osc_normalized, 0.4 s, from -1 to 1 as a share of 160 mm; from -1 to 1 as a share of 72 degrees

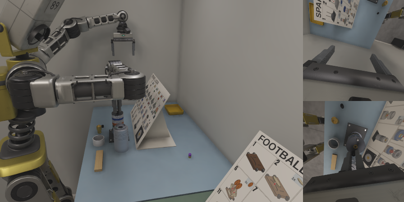R 380 -20 1017, 0 1 -100, 98 17 0, 12. L 547 282 1241, 0 0 -100, -96 27 0, 110. Base. Camera 87 -863 1397, 47 81 -35, 87 -50 1

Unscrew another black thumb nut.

[-0.001, 0.002, 0.001, -0.001, 0.002, 0.707, 1.00, 0.000, 0.000, 0.000, 0.000, 0.000, 0.000, -1.00, 0.000, 0.000, 0.000]
